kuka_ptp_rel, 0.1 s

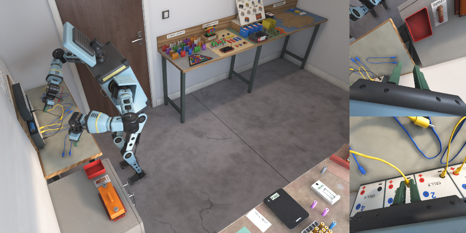R joints 107 50 -113 113 41 -58 83, 537 -246 93, 58 0 -81, -1 100 0, 12. L joints 124 81 -101 120 95 -78 1, 417 376 233, 20 -16 -97, 61 79 0, 30. Torso joints 475. Base. Camera 435 1616 1432, -37 -63 -68, -85 52 -2

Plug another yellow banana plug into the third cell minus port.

R: PTP_REL {A1 -1.36, A2 -1.39, A3 0.13, A4 -3.35, A5 -0.14, A6 1.79, A7 -0.67}
R: GRIP(0.0)
